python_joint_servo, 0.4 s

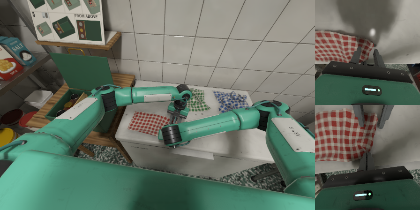R joints 69 19 -108 122 -141 88 110, 405 -13 23, 36 1 -93, 1 -100 0, 2. L joints 65 9 -86 83 -100 96 58, 493 -38 32, -30 8 -95, -28 -96 0, 38. Torso joints 719. Base. Head 9 52. Camera 131 11 653, 61 9 -79, 15 -99 0
right.servo_j([1.203, 0.336, -1.883, 2.136, -2.461, 1.537, 1.925])
right.gripper.move(0.002)
left.servo_j([1.133, 0.161, -1.506, 1.452, -1.737, 1.677, 1.016])
left.gripper.move(0.038)
torso.move(0.719)
base.move(0.000, 0.000, 0.000)
head.move(0.150, 0.901)

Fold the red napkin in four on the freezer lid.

right.servo_j([1.197, 0.328, -1.901, 2.150, -2.513, 1.563, 1.952])
right.gripper.move(0.003)
left.servo_j([1.131, 0.131, -1.528, 1.426, -1.735, 1.689, 0.947])
